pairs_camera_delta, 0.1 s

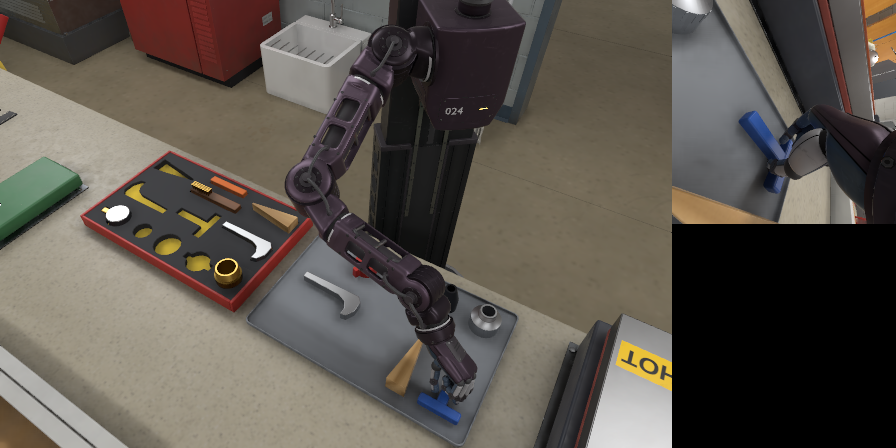R 191 292 853, -20 87 44, 85 38 -37, 15, tips 13 21 105, 13 59 106, 5 37 62, -9 34 56, -18 33 50. Base. Camera 849, 0 -69 -73

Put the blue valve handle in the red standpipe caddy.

position x=+0 y=+2 z=+2 grip=-7 thumb thumb_x=+0 thumb_y=+5 thumb_z=+0 index index_x=+0 index_y=-6 index_z=+0 middle middle_x=+0 middle_y=+0 middle_z=+0 ring ring_x=+0 ring_y=+0 ring_z=+0 little little_x=+0 little_y=+0 little_z=+0 | base forward=+0 left=+0 turn_left=+0.0
